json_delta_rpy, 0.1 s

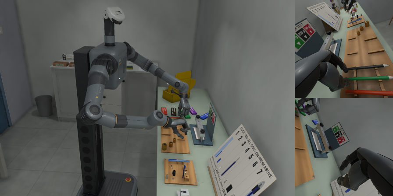R 555 -238 150, 53 -4 -85, 67 64 39, 8, tips 16 29 124, 25 63 125, 6 44 75, -13 40 67. L 535 175 55, -20 -6 -98, -52 85 5, 5, tips 17 -31 124, 25 -61 125, 6 -44 75, -13 -40 66. Base. Camera 489 -1420 897, -12 90 -41, 99 15 4

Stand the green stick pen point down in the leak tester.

{"left": {"position": {"x": 0.0, "y": 0.0, "z": -1.3}, "rotation": {"roll": 0.1, "pitch": 0.2, "yaw": 0.0}}}
